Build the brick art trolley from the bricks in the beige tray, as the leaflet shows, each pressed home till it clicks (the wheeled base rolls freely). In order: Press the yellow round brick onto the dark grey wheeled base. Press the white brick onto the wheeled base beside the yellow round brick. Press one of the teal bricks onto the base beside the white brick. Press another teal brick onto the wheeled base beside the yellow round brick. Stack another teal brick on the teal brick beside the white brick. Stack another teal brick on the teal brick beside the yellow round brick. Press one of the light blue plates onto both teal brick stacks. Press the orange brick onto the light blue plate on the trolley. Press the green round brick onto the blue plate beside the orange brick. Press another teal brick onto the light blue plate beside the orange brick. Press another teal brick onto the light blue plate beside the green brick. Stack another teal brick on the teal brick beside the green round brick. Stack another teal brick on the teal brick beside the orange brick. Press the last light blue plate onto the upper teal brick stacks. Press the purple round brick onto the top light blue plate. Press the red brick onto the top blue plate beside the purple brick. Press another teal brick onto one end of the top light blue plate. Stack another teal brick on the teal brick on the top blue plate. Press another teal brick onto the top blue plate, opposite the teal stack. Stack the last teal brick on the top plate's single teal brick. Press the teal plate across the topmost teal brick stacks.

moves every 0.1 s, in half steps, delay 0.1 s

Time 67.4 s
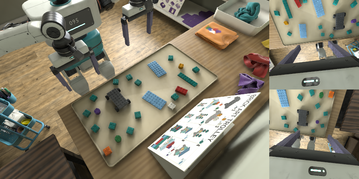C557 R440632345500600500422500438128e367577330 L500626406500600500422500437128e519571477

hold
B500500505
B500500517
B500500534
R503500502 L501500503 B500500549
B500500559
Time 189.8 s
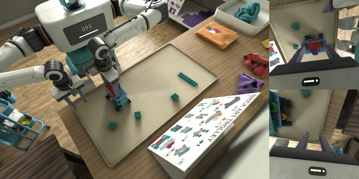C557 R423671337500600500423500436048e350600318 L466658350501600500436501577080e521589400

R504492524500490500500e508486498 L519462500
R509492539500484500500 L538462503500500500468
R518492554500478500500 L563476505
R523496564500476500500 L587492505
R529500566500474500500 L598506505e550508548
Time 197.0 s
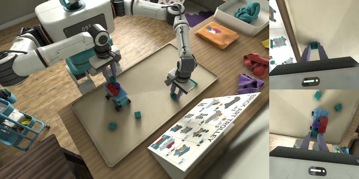C557 R465655363500600500423500436030e402585322 L550689355500600500436500577030e547610430

R500514500
R499520502
R497524501
R498522499
R498518499
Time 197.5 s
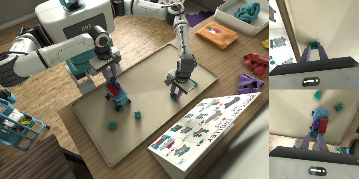C557 R465656363501600500423501436030e402586322 L550689355500600500436500577030e547610429

R498514499
R498512499 L503502499
hold
hold
R497506501501500503518
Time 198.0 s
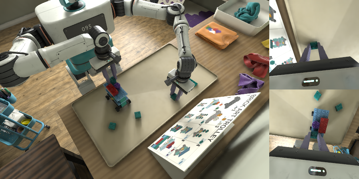C557 R465656363501600500423501436030e402586322 L550689355500600500436500577030e547611429

R497502501e501492503
R498500499
hold
hold
hold
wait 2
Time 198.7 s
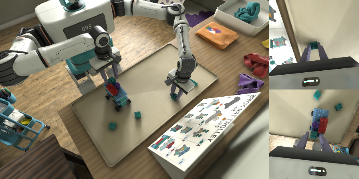C557 R465656363500600500423500436048e402585322 L550689355500600500436500577030e547610430

R500486500
R501468498500502500500 L500500500
R500448488500508500500 L500490500
R501438477500514500500 L494476501
R500450460500522500500 L475458503
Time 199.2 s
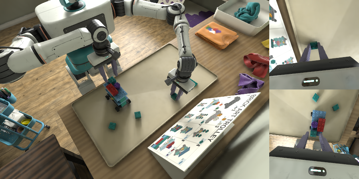C557 R465646361500600500419500441048e400581323 L550686355500600500436500577030e547609430

R499472445500530500500 L453448503e500466507
R501496434500534500500 L435444506
R501512432500536500500 L422446507
R500526429498536499500 L417450507
R499536426498536499500e481514488 L415452508
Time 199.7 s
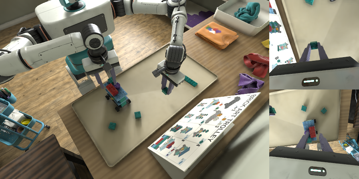C557 R465644345500600501406500466048e394581321 L534673357501600500436501577030e547602431

R499546426500536500500e486518489 L414454509
R501554427500534500500 L414456509
R500562429497534501500 L412460508
R501570432497534501500 L412460508
R500578436498532499500 L411460510
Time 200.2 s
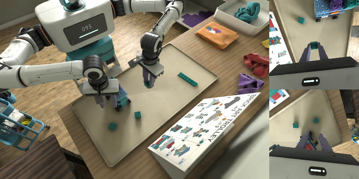C557 R465659325499600500400499499048e390588318 L510660359500600500436500577030e544596427

R500580443498530499500 L411462510e474468470
R501576458498524499500 L409466509e469466466
R500566474498518499500 L409468509
R501548487 L409470509
R500528496500502500500 L412476508
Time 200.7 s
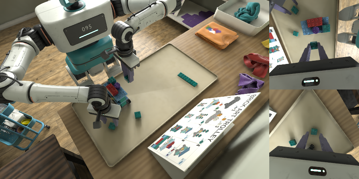C557 R465679313499600500403499523048e391599315 L485650362500600500436500577030e536587418

R500512500 L422484507
L434492508
R500500500 L449502506
R500500500 L465512504
L481516500
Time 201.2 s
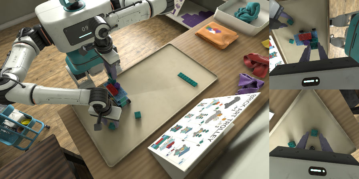C557 R465682313499600500403500523048e391601315 L466648364500600500436500577030e527583409

L496514500
L500508500
hold
hold
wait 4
R500512500500502500500 L500506500e497494501
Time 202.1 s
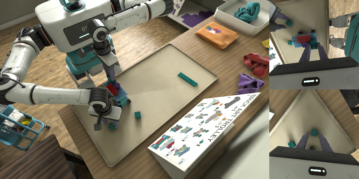C557 R465682313500600500403500523048e391601315 L465650364500600500436500577030e526584407

R500526500 L497510501
R498530499500502500500 L499510502
R500526500501502498460 L500510500
R500518500501500498460 L500514500
R500512500500500500460 L498520499
